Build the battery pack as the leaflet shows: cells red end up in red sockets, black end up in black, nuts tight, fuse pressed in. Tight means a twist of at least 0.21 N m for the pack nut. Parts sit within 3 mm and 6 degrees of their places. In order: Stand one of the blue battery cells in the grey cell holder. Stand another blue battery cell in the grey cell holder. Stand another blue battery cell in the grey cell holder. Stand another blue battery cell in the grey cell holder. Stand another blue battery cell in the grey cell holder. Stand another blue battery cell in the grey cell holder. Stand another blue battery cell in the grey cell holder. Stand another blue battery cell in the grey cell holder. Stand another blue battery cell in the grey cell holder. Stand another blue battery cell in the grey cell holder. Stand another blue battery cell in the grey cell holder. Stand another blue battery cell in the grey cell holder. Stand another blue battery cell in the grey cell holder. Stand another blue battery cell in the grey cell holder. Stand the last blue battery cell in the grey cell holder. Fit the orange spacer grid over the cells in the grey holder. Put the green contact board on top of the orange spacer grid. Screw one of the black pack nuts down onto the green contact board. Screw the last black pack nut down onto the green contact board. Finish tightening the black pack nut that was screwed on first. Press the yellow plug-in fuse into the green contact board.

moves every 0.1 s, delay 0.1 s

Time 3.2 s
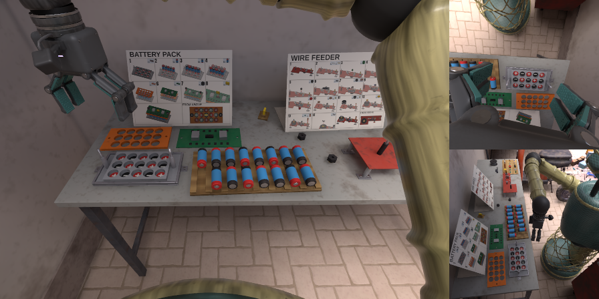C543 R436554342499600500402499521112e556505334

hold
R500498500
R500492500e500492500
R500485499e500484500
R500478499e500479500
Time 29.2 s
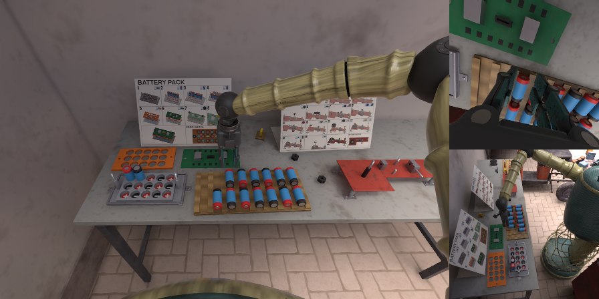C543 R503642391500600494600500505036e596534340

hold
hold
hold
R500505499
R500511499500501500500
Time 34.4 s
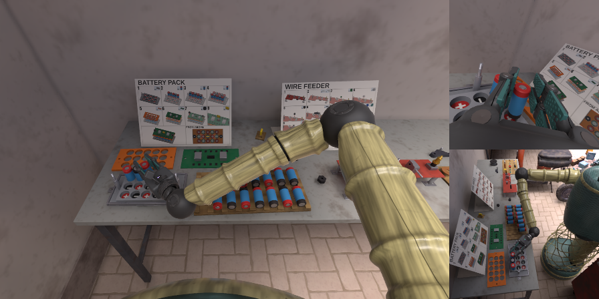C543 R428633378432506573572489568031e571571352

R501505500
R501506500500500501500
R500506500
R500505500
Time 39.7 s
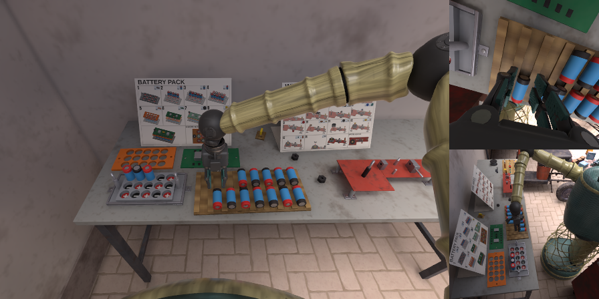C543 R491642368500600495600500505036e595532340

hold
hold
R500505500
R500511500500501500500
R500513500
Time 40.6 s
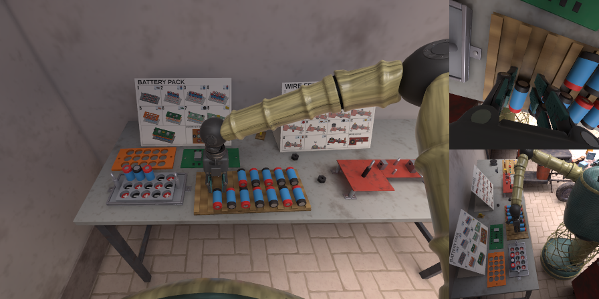C543 R492650368500600494600500504036e594537342

R499508500
R500504500
hold
hold
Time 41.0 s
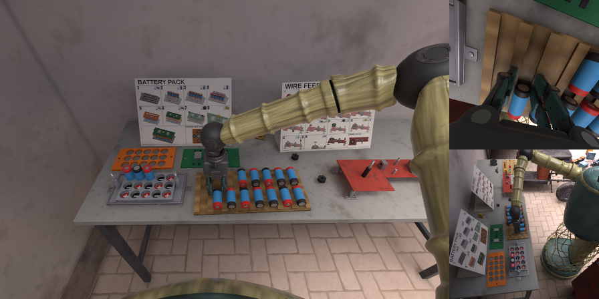C543 R492653368500600494600500504036e593538342

R500500500500500500484
hold
hold
hold
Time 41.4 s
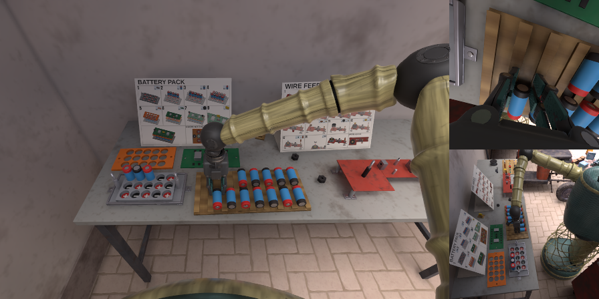C543 R492653368500600494600500504031e593538342

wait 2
R500476500
R499452500
R496436500502499500500
R493434500505496501500e508465484
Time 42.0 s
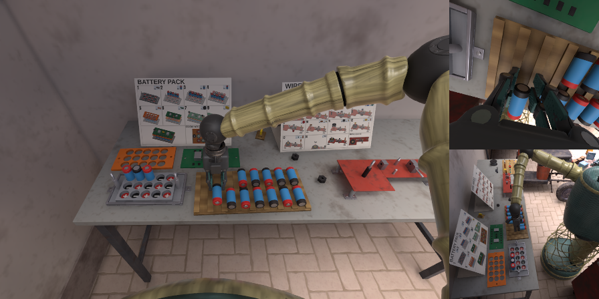C543 R491640368500600495600501504031e595528338

R486439504512492504500e507466483
R479449506518488506500e504468484
R474467506522485507500
R471483506525483509500
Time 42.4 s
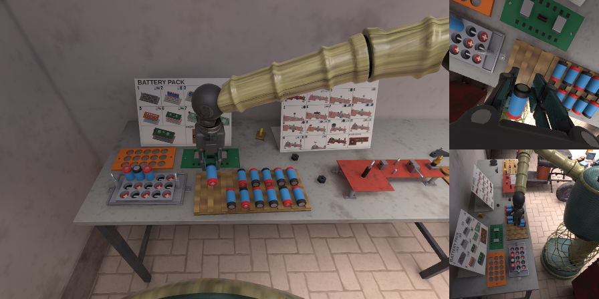C543 R484616370493598516598504518031e597515332

R469494507527482510500
R469498507527482510500
R470499505525483510500e501515507
R470499504524483510500e507530512
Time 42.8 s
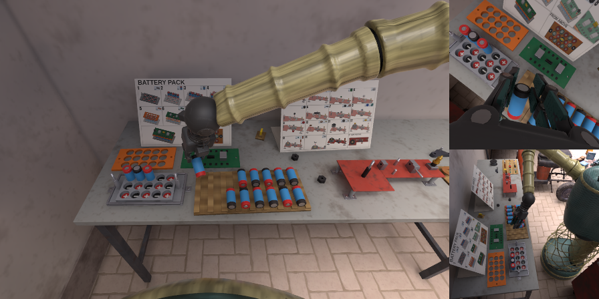C543 R471613373472583548589504545031e595515332

R470500505523483512500
R469500505521484515500
R469499504520484516500
R469499504520483516500
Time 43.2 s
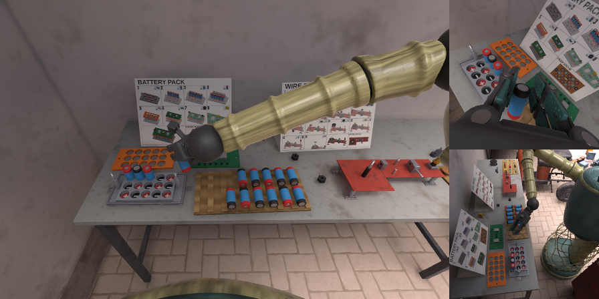C543 R458612376446557562575501566031e601536339

R470501505520484516500e518581511
R472504505519485516500e509572508
R474508503517485515500e503564505
R477518502515487513500e501565504
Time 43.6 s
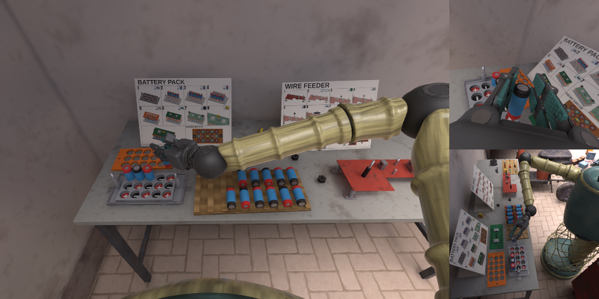C543 R445613378423525558559495581031e604566343

R481531501513490511500e497567501
R489539501508493507500e498564497
R495539500e501553494
R499532498501499501500e500535495
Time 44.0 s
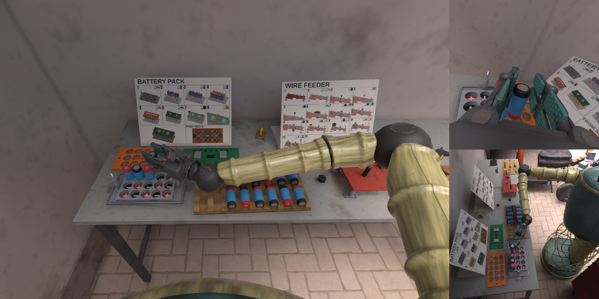C543 R439625379413506550549489586031e604590342

R500521499e499520497
R500510500
R500504500
hold
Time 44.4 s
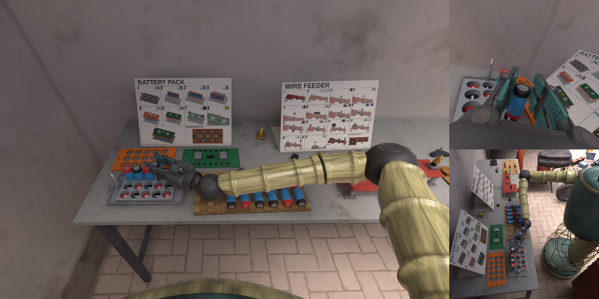C543 R439632379413505550549489587031e603596341

hold
hold
R500502501
R501504501499500500500
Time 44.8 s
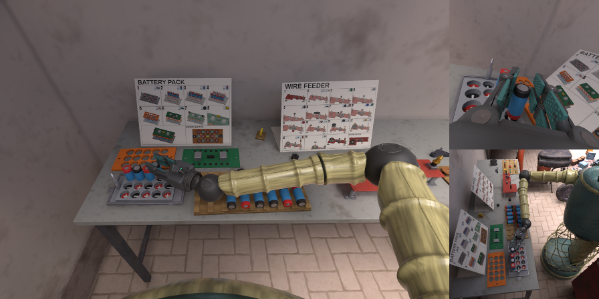C543 R439633379413505550549489587031e603596341

R501506501
R500505500
R500504499
R500503499
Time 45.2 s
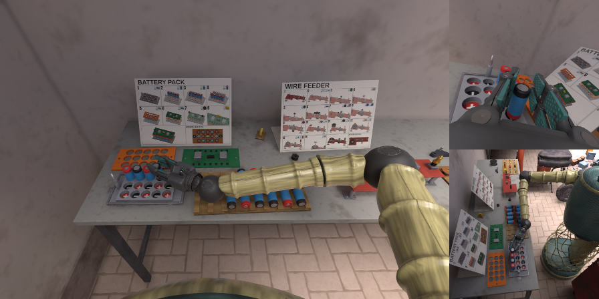C543 R439635379413506550549489587031e604598341

R499502498
R498502497
R498502496
R498501497
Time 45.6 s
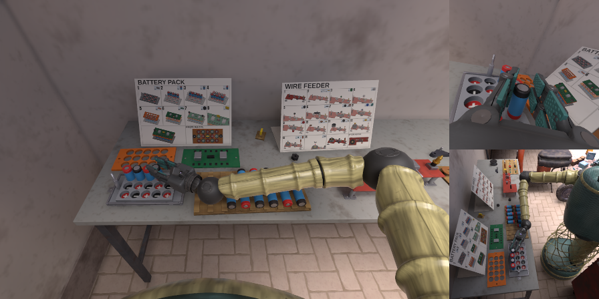C543 R438636378413506550549489587031e603599341

R499501497
R499501498
R501502501496500502500
R502502503493500504500
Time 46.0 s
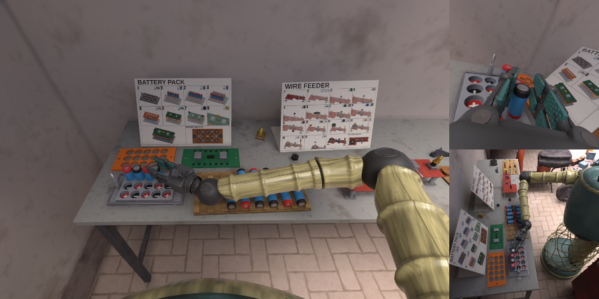C543 R438637378414505550549489586031e603599341

R503503504492500504500
R503502505493500504500
R502503503
R501504501498500501500
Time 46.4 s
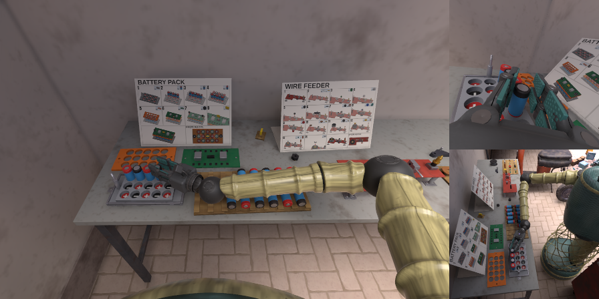C543 R439638380413506549549501587031e605604339

hold
R500501500500500500500
hold
hold
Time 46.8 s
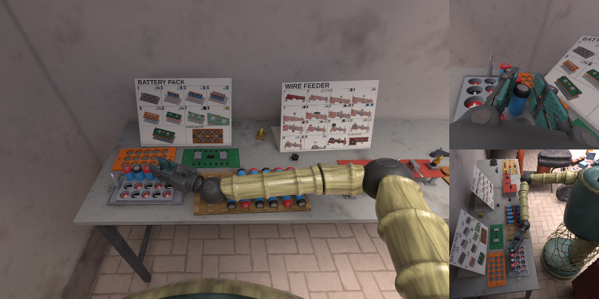C543 R440639380413505549549501587031e605606338

R500501500500500500510
R500501500500500500505
hold
hold
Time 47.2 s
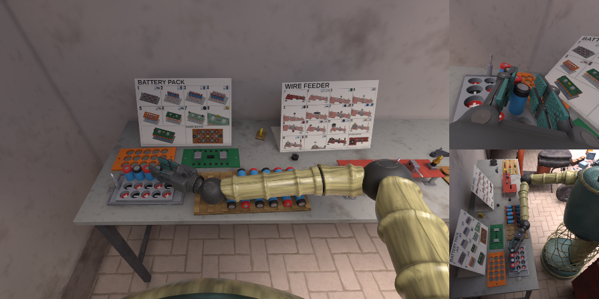C543 R440639380413505549549501587036e605607338

R500498500
R501491500499500499500
R503482500498501498500
R509470499496505495500e504452509
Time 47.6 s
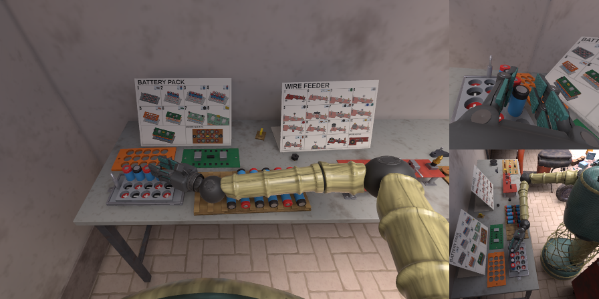C543 R440635380413507550550502587036e606601339

R516462498493508492500e508440507
R523467497490510489500e507430505
R528479496487512486500
R531487496485514484500e505438498
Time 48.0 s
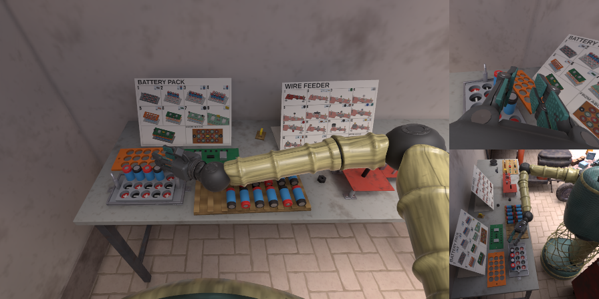C543 R450622379424527559562506578036e608570341

R533494495484515482500e501448496
R537503493482516481500e492435496
R540504494481517480500e486421493
R540505493478518481500e483427490
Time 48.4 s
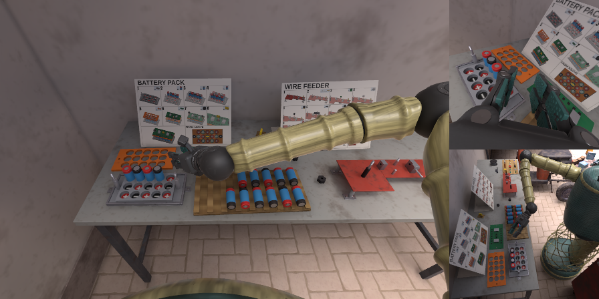C543 R463622377445555563578505563036e608554340

R540502493476517483500e487437487
R540502493475516486500
R539502493473517489500
R538500493472517490500
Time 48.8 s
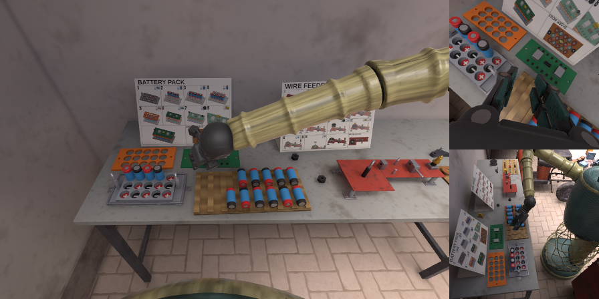C543 R483623373477587544593505537036e605525333

R538501493471517490500e506494495
R537505492471517491500
R532514493474514492500
R527524494479511493500
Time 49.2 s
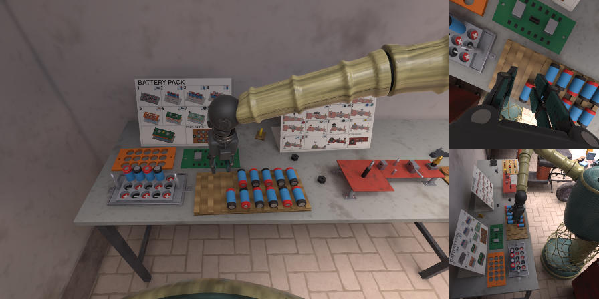C543 R497625370494599513599504515036e608524331

R517532496486508495500
R509537498493505497500
R503531499497502499500
R500519500
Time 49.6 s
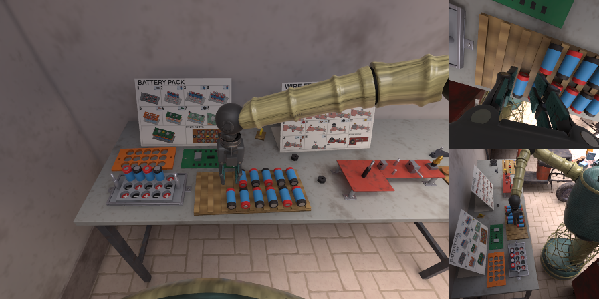C543 R504640368500600495600500505036e608535335

R500509500
hold
hold
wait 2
R500505500
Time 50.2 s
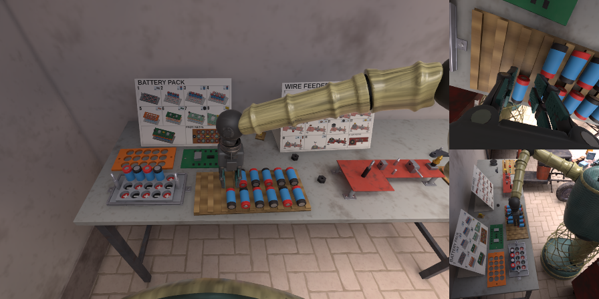C543 R504642368500600495600500505036e607536336

R500511500500501500500
R500513500
R500513500
R500514499
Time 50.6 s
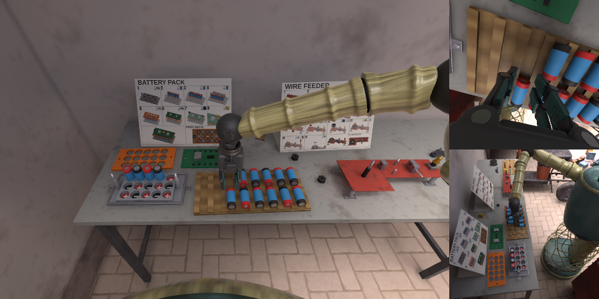C543 R504646369500600495600500504036e607538337

R500515499
R500512500
R500508500
hold
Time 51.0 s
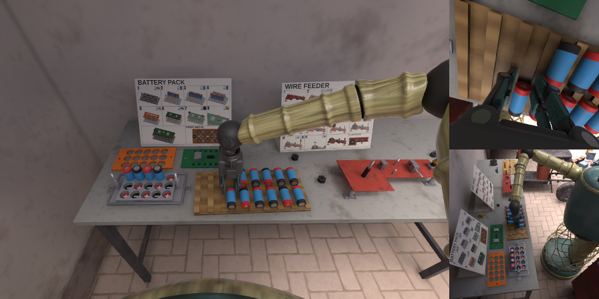C543 R504652368500600495600500504036e606541338

R500501500
R500500500500500500484
hold
hold
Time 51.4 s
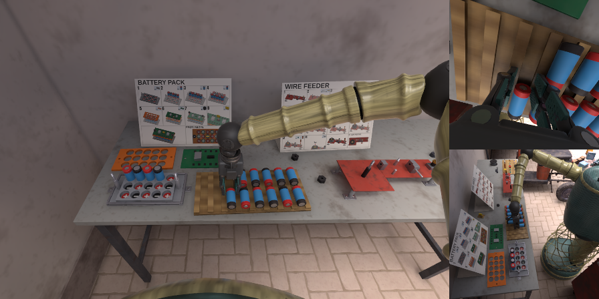C543 R504653369500600495600500504031e606542338

hold
hold
hold
R500478500e504490495
R499455500e507478490
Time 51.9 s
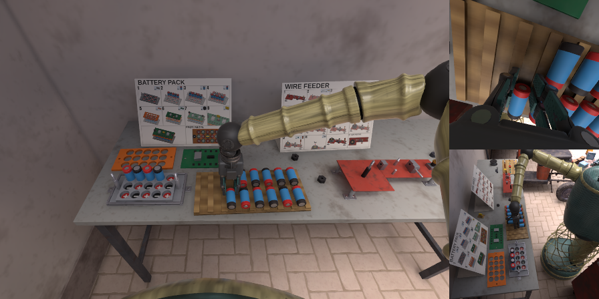C543 R504653368500600494600500504030e606541338

R497438500502499500500e507468486
R493435501505498501500
R486440504510494503500
R479449505517491504500
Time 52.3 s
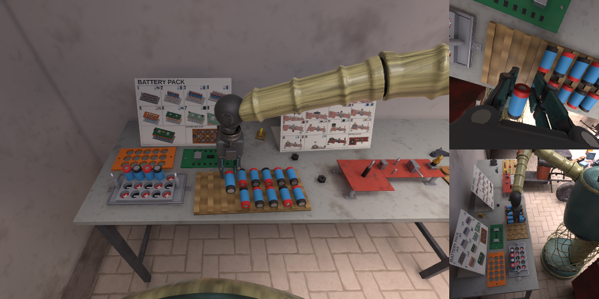C543 R501623369498600504600502508030e609525331

R473465506523489506500
R468480506526487507500e493483495
R467491507527486507500e492492500
R467497507528486508500e491500504
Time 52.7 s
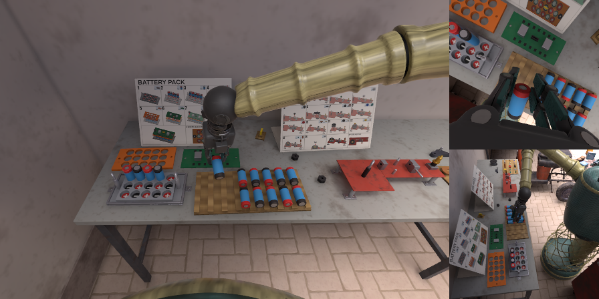C543 R488613372486591538596504527030e606516328

R466499506527486509500e493509508
R466499505526486509500e496522513
R465499505526486510500e500536517
R464499505526486511500e502550520
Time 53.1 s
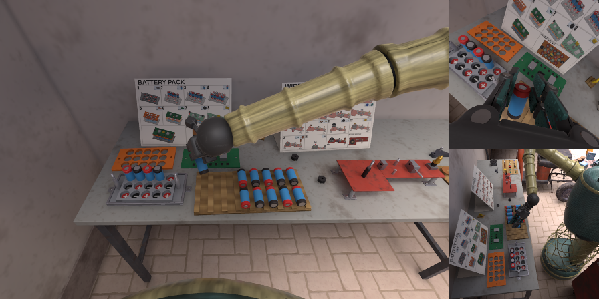C543 R475612375467571563589501545030e603520332

R464499505525486513500e503561520
R463499504525487514500e503567519
R464503504525487514500
R465508504524487513500
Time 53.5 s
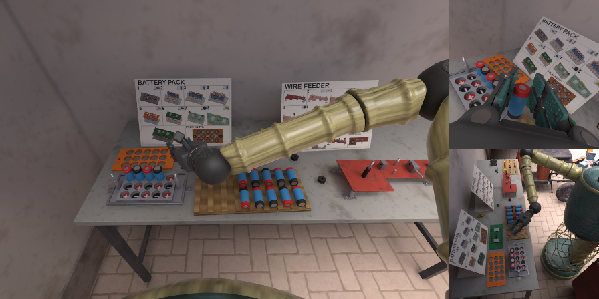C543 R459612377444537574579496561030e603543340

R471518503520488511500
R479529502516491509500
R487536500510494506500
R494538499505498503500
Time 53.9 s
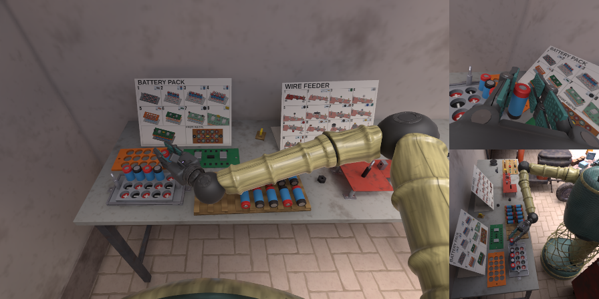C543 R448622379430507571570489571030e602580343

R498532499e497528499
R500521499
R500510499
hold
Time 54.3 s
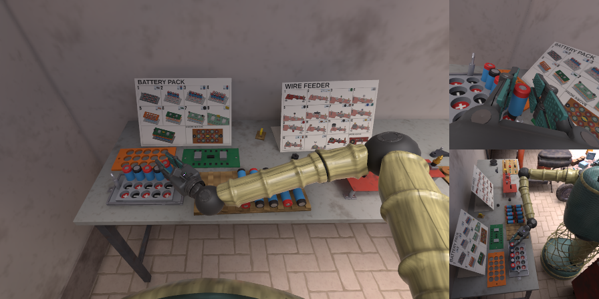C543 R448632379429505571570488571030e601589343

R500501500
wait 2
R499500500
R499503500
R499505500
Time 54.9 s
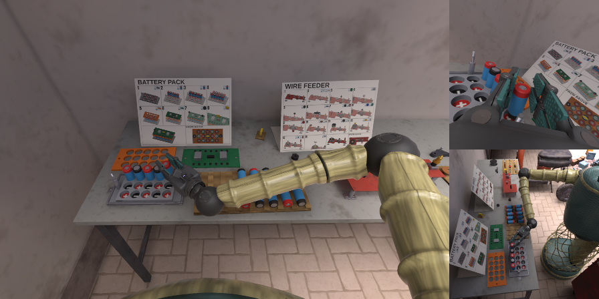C543 R448633379429505571570488571030e601589343

R500506500499500501500
R500505500
R500504500500500500500
R499504499
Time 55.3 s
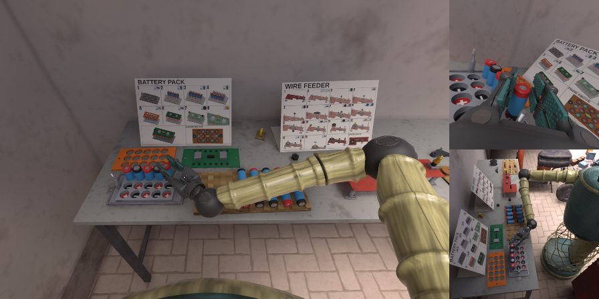C543 R447635379429505571570490571030e601591343

R498503498
R498502498
R497502497
R497501497
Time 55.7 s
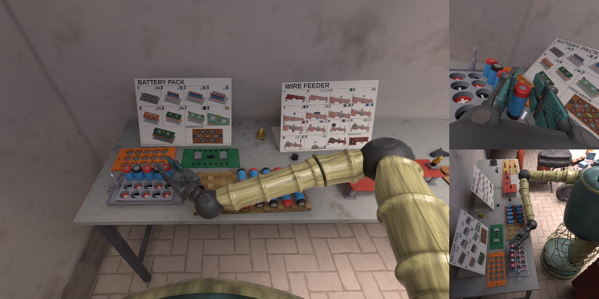C543 R447636378429505571570489571030e600592343

hold
R499501499
R501502501497499503500
R503502503495499506500
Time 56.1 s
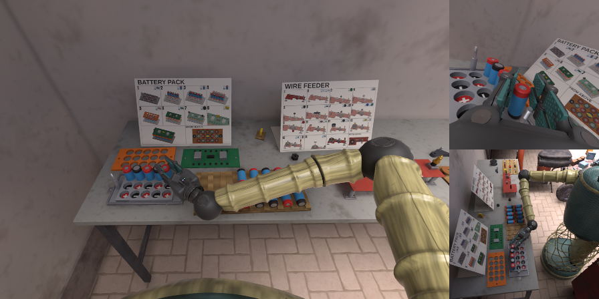C543 R446637378430506571570488570030e600592343

R504502504494500506500
R504502504494500506500
R503503503
R501504501
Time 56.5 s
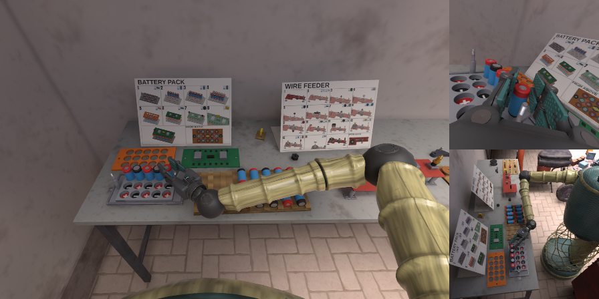C543 R448638380429506570570501571030e604598341

R500503500
hold
hold
R500501500500500500510
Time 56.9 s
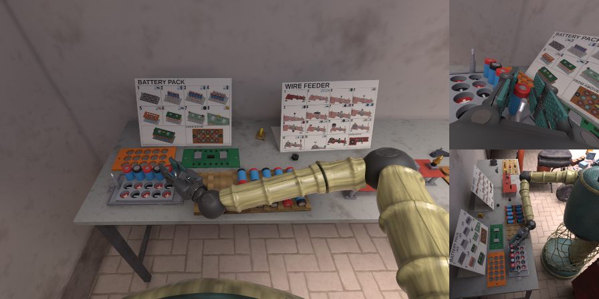C543 R449639380429505570570501571030e604599340

R500501500500500500505
hold
hold
hold
hold
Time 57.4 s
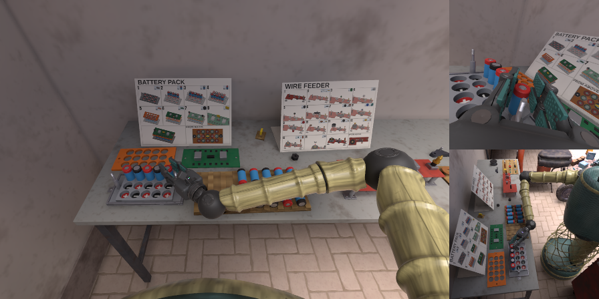C543 R449639380429505570570501571031e604599340

hold
hold
R500495500
R501488501499501499500
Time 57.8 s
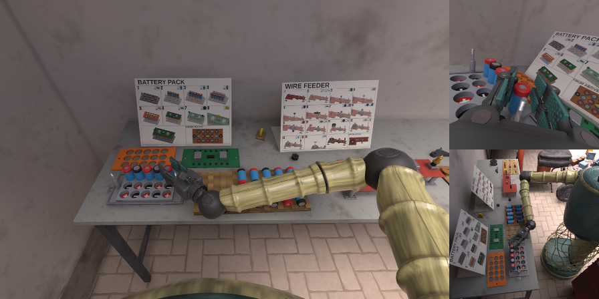C543 R449639380429505570570501571036e604598340

R506476502496503497500
R514463504492505494500
R524462505488507491500e507422504
R532471507484510488500
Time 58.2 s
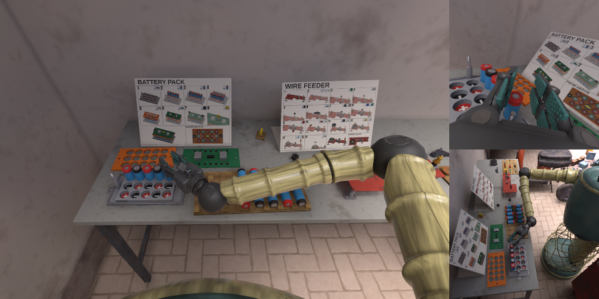C543 R453627381433515573574503567036e606577342

R537482508480512486500
R540493509478513484500
R543501509477513484500
R543503509477513485500
